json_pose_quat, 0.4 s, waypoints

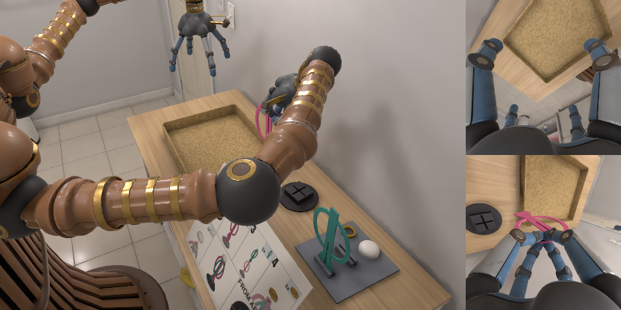R 779 -89 1096, -4 58 -81, 64 64 43, 3, tips 0 -11 178, 10 -1 178, -1 12 177, -11 1 178. L 692 298 1151, 0 0 -100, 0 -100 0, 195, tips 0 110 179, 110 0 179, 0 -110 179, -110 0 179. Base. Camera 273 -828 1672, 33 70 -63, 89 -46 -4
{"right": {"position": [0.779, -0.089, 1.096], "rotation": [0.124, -0.318, -0.897, -0.282], "gripper": 0.003, "thumb": [0.000, -0.011, 0.178], "index": [0.010, -0.001, 0.178], "middle": [-0.001, 0.012, 0.177], "ring": [-0.011, 0.001, 0.178]}, "left": {"position": [0.692, 0.298, 1.151], "rotation": [0.000, -1.000, 0.000, 0.002], "gripper": 0.195, "thumb": [0.000, 0.110, 0.179], "index": [0.110, 0.000, 0.179], "middle": [0.000, -0.110, 0.179], "ring": [-0.110, 0.000, 0.179]}, "base": [0.000, 0.000, 0.000]}

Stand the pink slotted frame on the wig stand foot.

{"right": {"position": [0.779, -0.088, 1.097], "gripper": 0.000, "thumb": [-0.003, 0.017, 0.157], "index": [-0.026, 0.008, 0.149], "middle": [0.005, -0.026, 0.144], "ring": [0.030, -0.013, 0.143]}, "left": {"rotation": [0.000, -1.000, 0.000, 0.001]}, "base": [0.030, -0.001, 0.003]}
